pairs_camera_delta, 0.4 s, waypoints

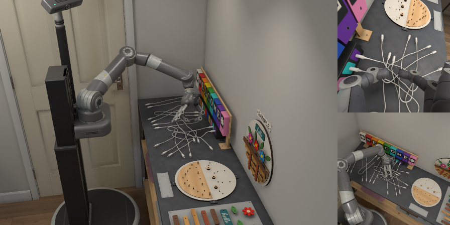R 147 56 2263, 11 99 -10, -94 7 -35, 21, tips 0 -23 158, 30 125 157, 0 21 160, -30 123 159. Base. Camera 2144, -1 -86 -50

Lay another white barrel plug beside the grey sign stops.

position x=-3 y=+37 z=+5 rotation rx=-0.4 ry=+10.7 rz=+4.9 grip=+1 thumb thumb_x=+0 thumb_y=+0 thumb_z=+0 index index_x=+0 index_y=+0 index_z=+0 middle middle_x=+0 middle_y=+0 middle_z=+0 ring ring_x=+0 ring_y=+3 ring_z=-2
